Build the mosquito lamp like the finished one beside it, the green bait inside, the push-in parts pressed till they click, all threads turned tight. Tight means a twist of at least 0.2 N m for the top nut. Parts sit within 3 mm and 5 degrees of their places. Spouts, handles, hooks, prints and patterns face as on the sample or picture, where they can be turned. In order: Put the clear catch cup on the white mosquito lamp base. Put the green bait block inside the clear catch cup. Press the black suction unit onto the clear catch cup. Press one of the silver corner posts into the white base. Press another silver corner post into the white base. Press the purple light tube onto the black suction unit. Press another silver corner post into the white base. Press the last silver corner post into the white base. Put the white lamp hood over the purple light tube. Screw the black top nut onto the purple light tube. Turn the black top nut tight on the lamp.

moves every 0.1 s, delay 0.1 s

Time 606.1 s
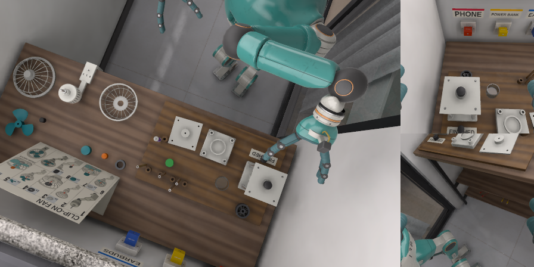C586 R481715366536562430407529478126t500425646i512574647m488574647e457691481 L561663239474560425407505536126t500575645i512426647m488426647e526665324

hold
B501499502
B503496505
B506491511
B509486517
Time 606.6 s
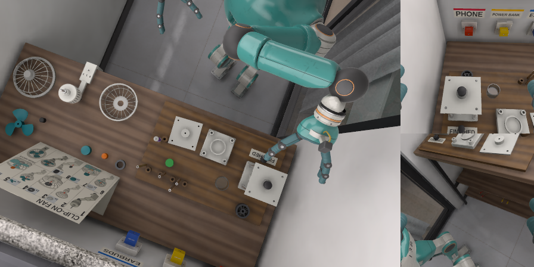C586 R480715365536562431407529477126t500425646i512574647m488574647e455690481 L562663239475560424406504535126t500575645i512426647m488426647e526665324

B512481523
B515478527
B518475531
B520471535
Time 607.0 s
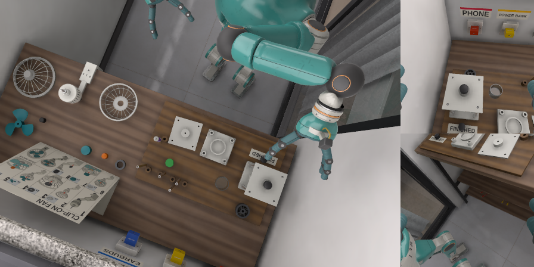C586 R471715359542562434409529469126t500425646i512574647m488574647e436690472 L563663241481560423404504527126t500575645i512426647m488426647e520665322

B522468539
B524466543
B525465544
B526464545
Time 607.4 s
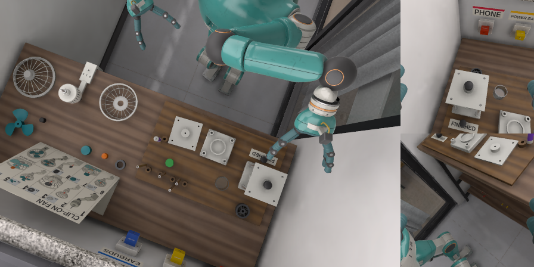C586 R459715350550562440414529458126t500425646i512574647m488574647e410690457 L565663243491560421401504515126t500575645i512426647m488426647e512665319

B526464546
B526464547
B526464546
B525464545
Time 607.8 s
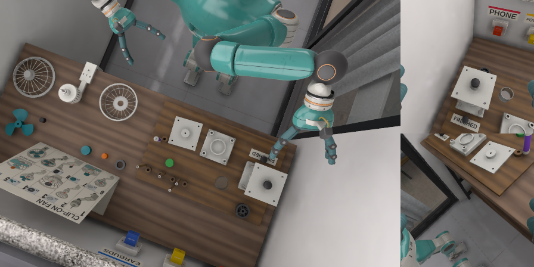C586 R447715337558562447420529447126t500425646i512574647m488574647e384690437 L567663246502560420400504501126t500575645i512426647m488426647e504665314

B524466543
B522468540
B520471536
B518474532
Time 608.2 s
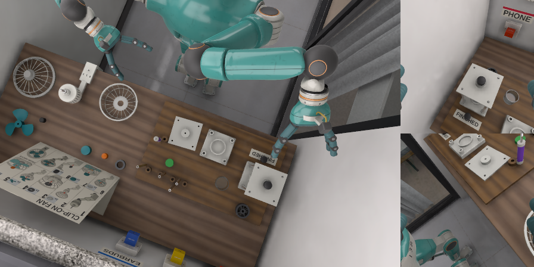C586 R439716326563562454427529438126t500425646i512574647m488574647e368690421 L568663249511560421401505490126t500575645i512426647m488426647e499665310

B516478528
B513481524
B510485518
B507490512
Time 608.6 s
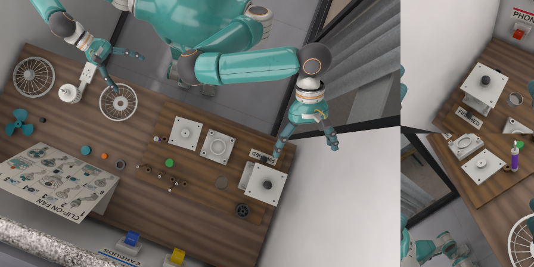C586 R434716317567562459432529432126t500425646i512574647m488574647e353690402 L569663251517560422402505482126t500575645i512426647m488426647e494665305

B504495507
hold
hold
hold
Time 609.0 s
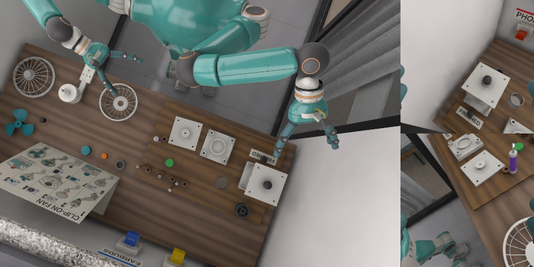C586 R434715315568562460433529431126t500425646i512574647m488574647e351690400 L569663251518560423402505480126t500575645i512426647m488426647e494665305

hold
hold
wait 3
L500499499500500499500
L502497498499500498500
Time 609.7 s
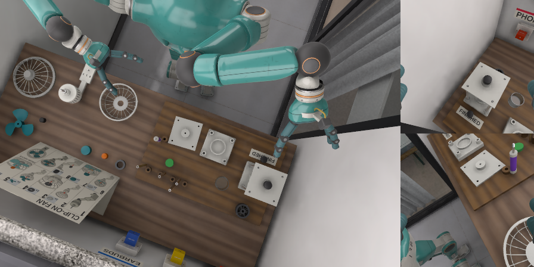C586 R434715315568562460433529431126t500425646i512574647m488574647e351691400 L569663251518560423402505480126t500575645i512426647m488426647e494665304

L504494495497501495500e500499501
L506491493496502492500e498498503
L507488490495502489500e498499503
L509483488493502486500e498499503
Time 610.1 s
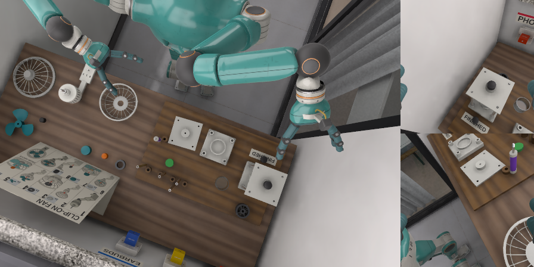C586 R434715315568562460433529431126t500425646i512574647m488574647e351690400 L571660249521556420402511481126t500575645i512426647m488426647e494664305

L510479487492501483500e497499504
L511475486491501481500e496498505
L511471486490500479500e496499505
L511467487490499477500e495499506
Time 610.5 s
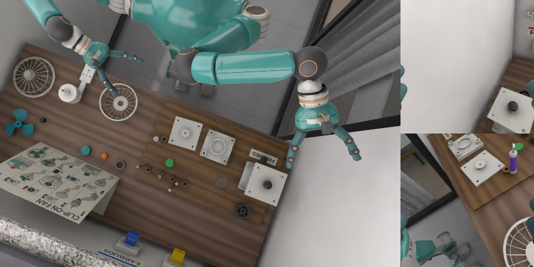C586 R433715315568562460433529431126t500425646i512574647m488574647e351690400 L576650243533538414408535481126t500575645i512426647m488426647e492664307

L511464489489497476500e495498507
L511461491488495476500e495498507
L510459495488493476500e495499507
L509459497488491476500e495500506
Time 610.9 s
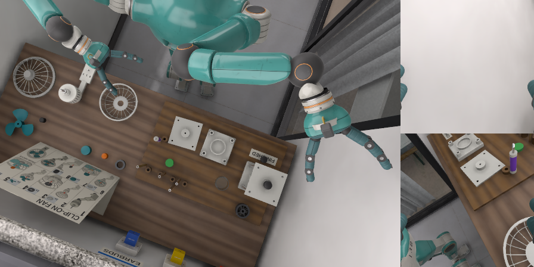C586 R433715315568562460433529431126t500425646i512574647m488574647e351690400 L580635239544514411424557471126t500575645i512426647m488426647e491663309

L507458498488489477500e495501505
L505460500487487480500e496501504
L504464502487485482500e496502503
L504470506488483486500e497502502
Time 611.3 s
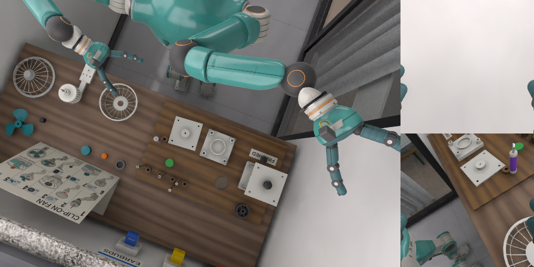C586 R434716315568562460433529431126t500425646i512574647m488574647e351691400 L584617238557482420451571449126t500575645i512426647m488426647e489662312

L505478509490481490500e497503501
L505486512492480494500e497503501
L506495514494480498500e497503501
L506505514496480502500e497503501
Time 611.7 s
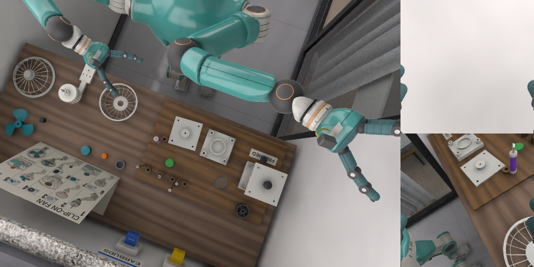C586 R433715315568562460433529431126t500425646i512574647m488574647e351690400 L586607242572462442479568430126t500575645i512426647m488426647e488663313

L506513514498480505500
L506523513502480510500e497502502
L503529510504483512500e498500503
L501533509506485514500e498501503
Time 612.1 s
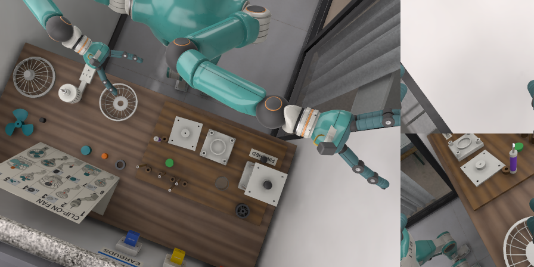C586 R433715315568562460433529431126t500425646i512574647m488574647e351690400 L589612248588467465495566425126t500575645i512426647m488426647e487664313

L498535507507487515500e498501502
L495537505508490516500e498500502
L493537503509492515500e498500502
L492536502510494515500e499501501
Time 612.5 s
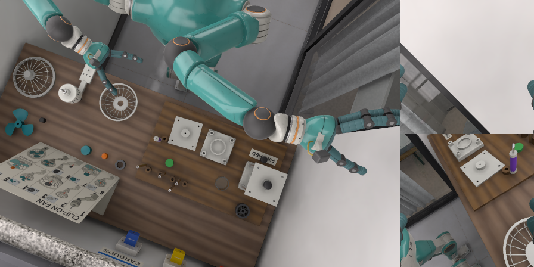C586 R433715315568562460433529431126t500425646i512574647m488574647e351690400 L588630252598493482492573432126t500575645i512426647m488426647e485665314

L491532501509495514500e500500501
L490528501508496513500e500499501
L490524500507498511500e499499502
L492519500506499508500e499500501
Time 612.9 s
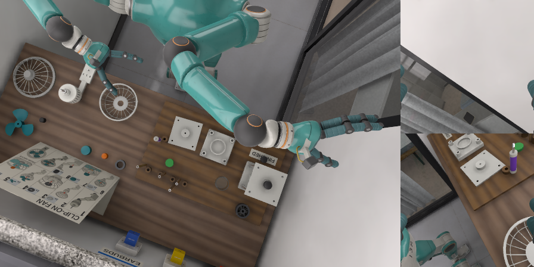C586 R434715315568562460433529431126t500425646i512574647m488574647e351690400 L584644252598514489482579442126t500575645i512426647m488426647e485665315

L494514500505499506500
L496508500503500504500
L499503500501500502500
hold
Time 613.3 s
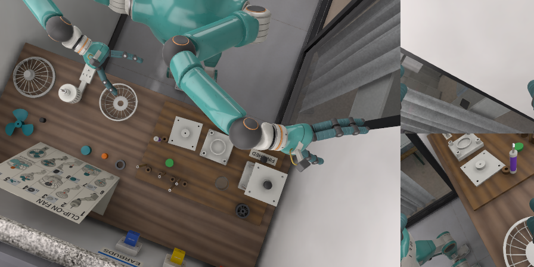C586 R434715315568562460433529431126t500425646i512574647m488574647e351690400 L581650252597523490476581447126t500575645i512426647m488426647e485664315

hold
hold
L500498500500500499500
L501495501500499497500
L502491500500499495500e500502498
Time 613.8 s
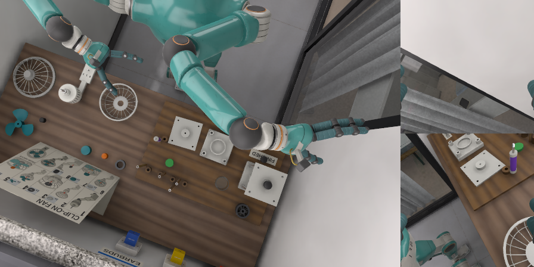C586 R433715315568562460433529431126t500425646i512574647m488574647e351690400 L581650252597523490476581447126t500575645i512426647m488426647e485664315

L503487500499498492500e501500499
L503482499499498490500e502499499
L503478498500499488500e502500498
L502475497500499486500e502499498
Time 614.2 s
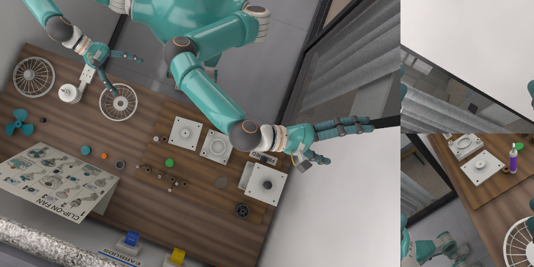C586 R434716315568562460433529431126t500425646i512574647m488574647e351691400 L583642252599510493488583445126t500575645i512426647m488426647e486665314

L500472494500500484500e502500497
L497470491500501482500e502500497
L495469488500503481500e502500497
L492468484501505480500e502501496
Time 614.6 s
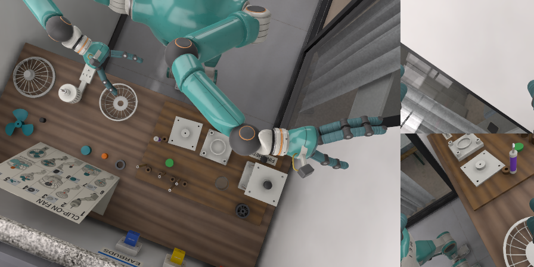C586 R433715315568562460433529431126t500425646i512574647m488574647e351691400 L583631250599489493505583445126t500575645i512426647m488426647e487664313

L488468480502506480500e503501495
L485470476503508481500e503500496
L483473473504509481500e504499496
L481477471505510482500e503500496
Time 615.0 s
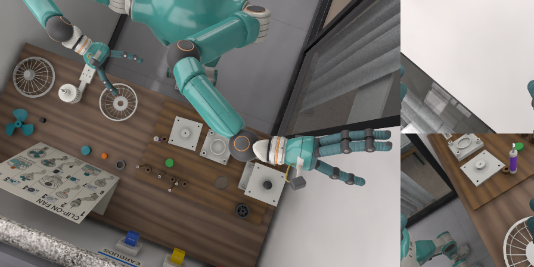C586 R433715315568562460433529431126t500425646i512574647m488574647e351690400 L577615240589459482526580446126t500575645i512426647m488426647e488664311

L479482469506511484500e503500496
L478486468508512485500e503499497
L477491467509512486500e503500497
L479495469509511488500e503501496
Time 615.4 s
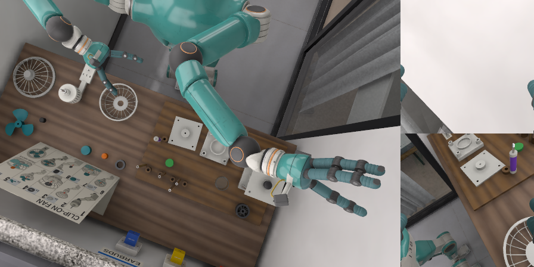C586 R433716315568562460433529431126t500425646i512574647m488574647e351690400 L569608228575444466535578448126t500575645i512426647m488426647e490663310

L480499470510510490500e503500496
L481503471510509492500e502500497
L483505474509508493500e502501497
L486507477509507494500e502501497
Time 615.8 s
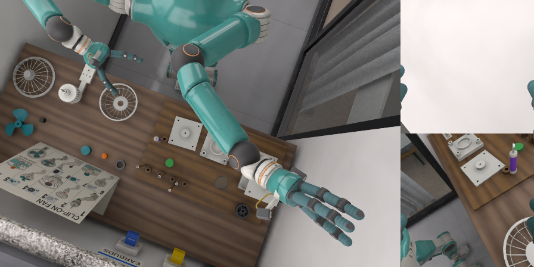C586 R433715315568562460433529431126t500425646i512574647m488574647e351690400 L559607213559439446539579453126t500575645i512426647m488426647e491663309

L489508480509506495500e502500498
L491506484507505497500
L493507487506504498500
L494505490504503498500
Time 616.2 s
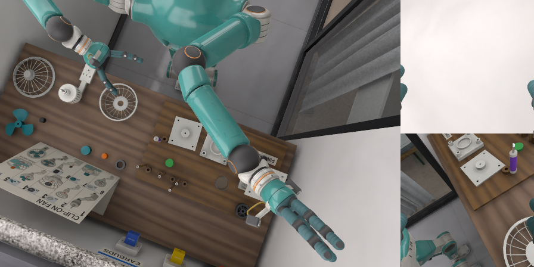C586 R434715315568562460433529431126t500425646i512574647m488574647e351690400 L555610206551442436541582459126t500575645i512426647m488426647e492663308

L496503494503502499500
L498502497502501499500
hold
hold
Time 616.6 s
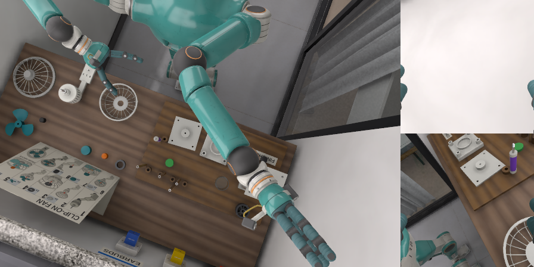C586 R433715315568562460433529431126t500425646i512574647m488574647e351690400 L553612203547445431541583461126t500575645i512426647m488426647e492663308

hold
hold
L502499500
L505499501500499501500
L509498501500499502500e502503496
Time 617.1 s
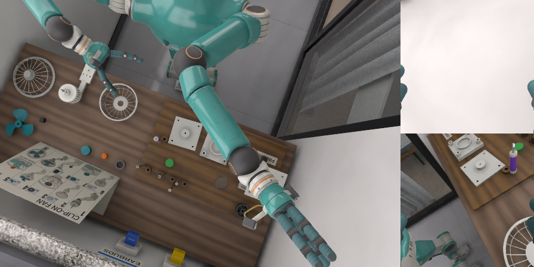C586 R433715315568562460433529431126t500425646i512574647m488574647e351690400 L554612203548445432541583462126t500575645i512426647m488426647e493663307

L513497502500498502500e503504494
L517497502500498502500e504503493
L520495504500498503500e505502493
L523495505500497503500e506503492
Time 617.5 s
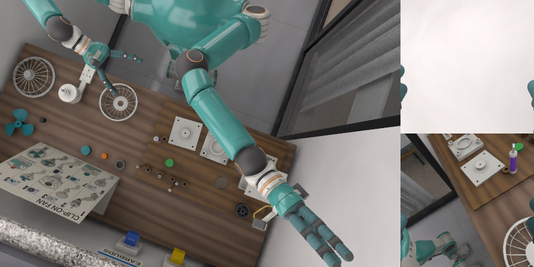C586 R433715315568562460433529431126t500425646i512574647m488574647e351690400 L561610204551446433539584463126t500575645i512426647m488426647e494664305

L525495506500496504500e507506489
L527492508500496504500e507506490
L529492510500495504500e509507488
L529490513499495505500e509509487
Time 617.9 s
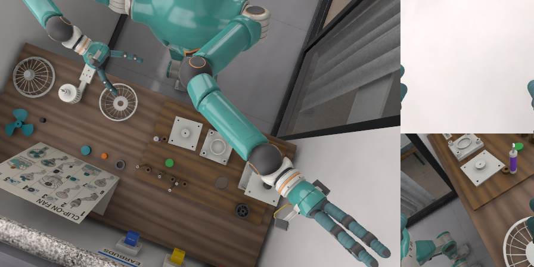C586 R434716315568562460433529431126t500425646i512574647m488574647e351691400 L572607207558450436536586465126t500575645i512426647m488426647e498666300

L528490514499495505500
L527489516499495505500
L525489517498494505500
L522487519498494504500
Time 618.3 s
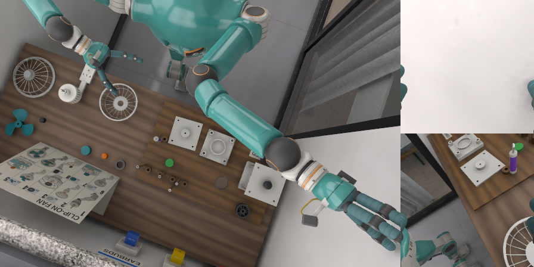C586 R433715315568562460433529431126t500425646i512574647m488574647e351690400 L583603213566453441533588466126t500575645i512426647m488426647e501668297

L520488519498494504500
L521486524497493504500e516514484
L518487523496492502500t500497501e520518480
L513488521496491501500t500496502e521518481
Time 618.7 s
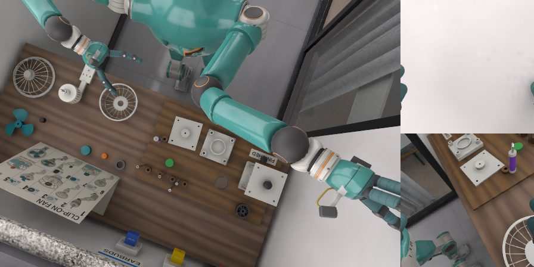C586 R433715316568562460433529431126t500425646i512574647m488574647e351690400 L588598221573457447528590466126t500578644i512426647m488426647e505674291

L507488521496491500500t500495502e520519483
L500487521496492499500t500494502e519518485
L491490519496493499500t500496502e520518485
L482492517496493499500t500500501e519520487
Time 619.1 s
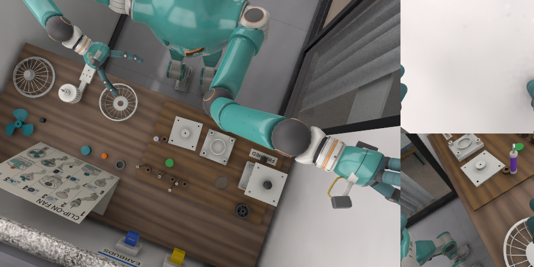C586 R434715315568562460433529431126t500425646i512574647m488574647e351691400 L589593230579456457530589465126t500573646i512426647m488426647e513680284

L477494516496493499500t500502499e518517488
L475498514496493499500t500502499e519517490
L472501512496493498500e519517491
L469506508497493497500e518517492
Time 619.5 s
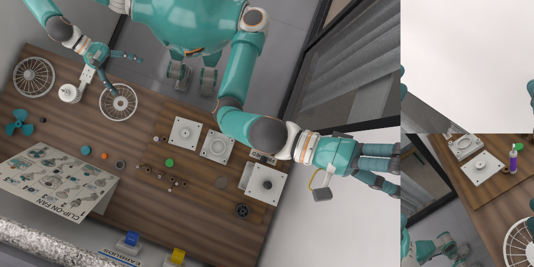C586 R433715315568562460433529431126t500425646i512574647m488574647e351691400 L579591237582453468534586463126t500575646i512426647m488426647e521688279

L466510505497493497500e519516493
L466515501497494497500e520514493
L466520499497494497500e520514494
L467525497497494496500e518515495
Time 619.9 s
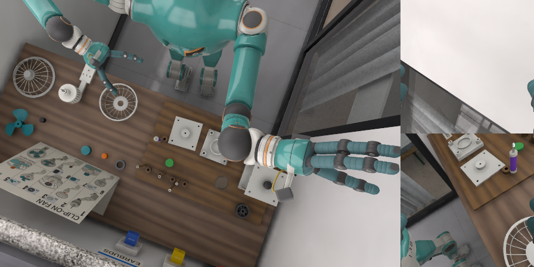C586 R434716315568562460433529431126t500425646i512574647m488574647e351691400 L563597238583448479543583464126t500575646i512426647m488426647e531696276

L468530494498494496500e517515496
L471534492498494496500e517515497
L474537491498494496500e518515498
L477539492498494495500e517514498
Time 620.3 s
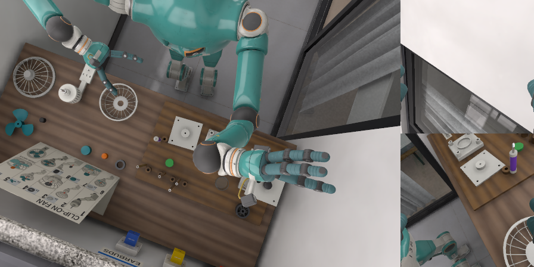C586 R433715315568562460433529431126t500425646i512574647m488574647e351691400 L551611236581443488551579466126t500575646i512426647m488426647e538703274

L480542491499495495500e517515499
L484542492499495496500e516513500
L487542493499495496500e515512500
L490541493499496496500e515512501
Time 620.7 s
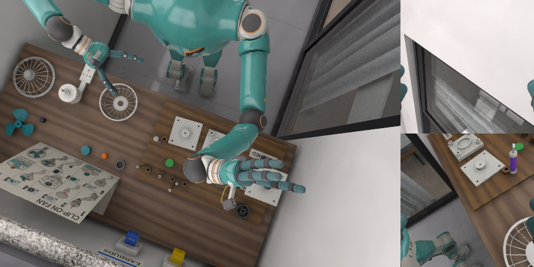C586 R433716315568562460433529431126t500425646i512574647m488574647e351691400 L543629233577437495559574469126t500575646i512426647m488426647e546709274

L492539494499496496500e513510501
L495537495499496496500e512509501
L497536496499496496500e511509501
L499532497499497496500e511509502
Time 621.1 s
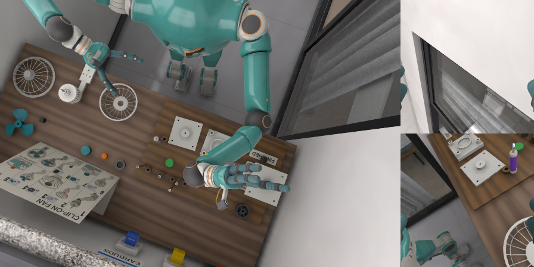C586 R433716315568562460433529431126t500425646i512574647m488574647e351691400 L541644231574432500565571471126t500575646i512426647m488426647e550712274

L500528498499497497500e509507502
L501524499499497498500e507506502
L500520499499498498500e506505502
L500516499500499498500e505503501
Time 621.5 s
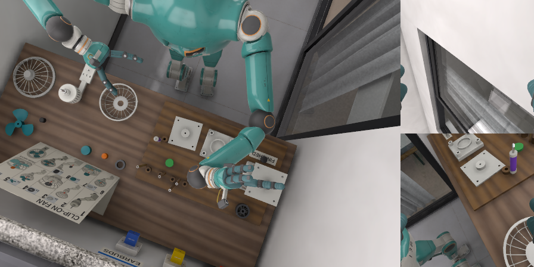C586 R433715315568562460433529431126t500425646i512574647m488574647e351691400 L541655230570429504569567473126t500575646i512426647m488426647e554716275

L501512500500499499500e504502501
L501507500e503501501
hold
hold
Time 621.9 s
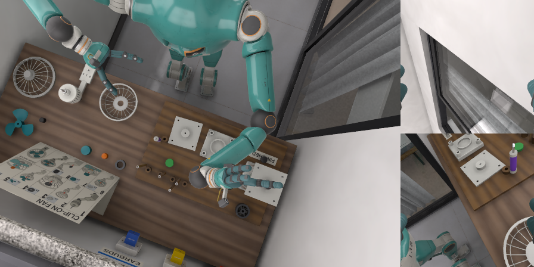C586 R434716315568562460433529431126t500425646i512574647m488574647e351690400 L541660230569428505571566474126t500575646i512426647m488426647e556717275

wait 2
L500500500
L500500500500500499500
L500497500500500497500
L500494499501500495500
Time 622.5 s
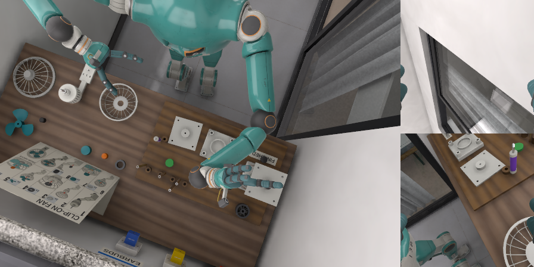C586 R433715315568562460433529431126t500425646i512574647m488574647e351691400 L541659230568427505571565474126t500575646i512426647m488426647e556716275

L500490498502500492500e511501502
L499486497502499488500e514503503
L497484497503499484500e519502504
L494483498504498481500e523501505
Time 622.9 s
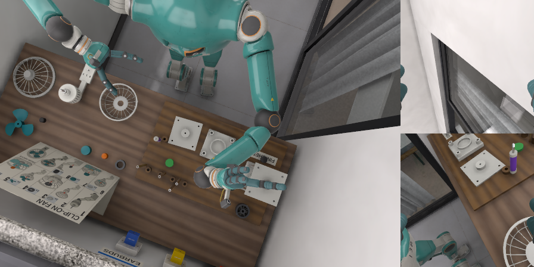C586 R433715315568562460433529431126t500425646i512574647m488574647e351691400 L540654229557418503580555476126t500575646i512426647m488426647e562717277

L491482499504498478500e525501506
L487483499504496475500e527501508
L483485499505495472500e530498510
L478490499506493470500e532497512
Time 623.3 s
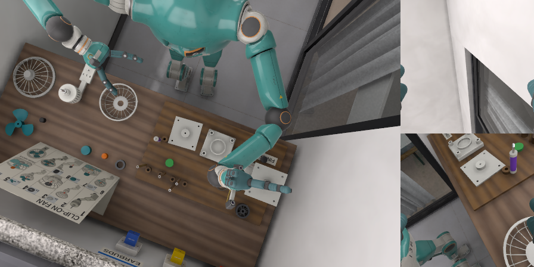C586 R433715315568562460433529431126t500425646i512574647m488574647e351691400 L536647228532405500593531481126t500575646i512426647m488426647e570717279

L475496500506492468500e533497514
L472503500506490466500e535495517
L471511500506488464500e535492519
L471520499505487463500e533492520
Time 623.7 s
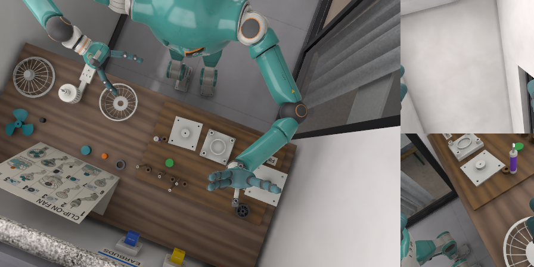C586 R434715315568562460433529431126t500425646i512574647m488574647e351690400 L523645228480402490598481495126t500575646i512426647m488426647e588715287

L473528497505486463500e531490521
L477535495505484463500e530487522
L483541495504483463500e528485523
L490546494504483464500e526485524
